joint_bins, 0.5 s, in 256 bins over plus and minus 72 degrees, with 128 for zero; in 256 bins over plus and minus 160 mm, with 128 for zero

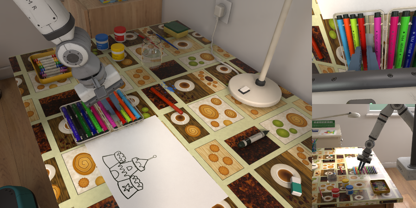R joints -85 36 119 19 5 66, 99 534 769, 0 35 -94, 0 -94 -35, 10. Torso joints 427. Camera 636 333 1263, -65 41 -64, 51 86 3

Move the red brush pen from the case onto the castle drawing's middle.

128 122 128 115 133 141 1 128
